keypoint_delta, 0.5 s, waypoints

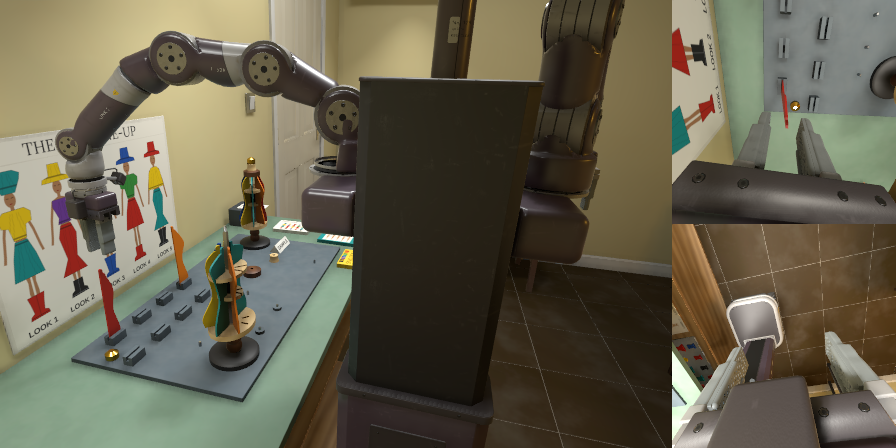R 532 271 907, 0 100 0, 96 0 -26, 94. L -503 368 809, 1 100 0, 92 -1 -38, 32. Base. Camera 621, 1 35 94, 100 -2 0

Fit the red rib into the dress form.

R500500500 L499551498500500507496500493
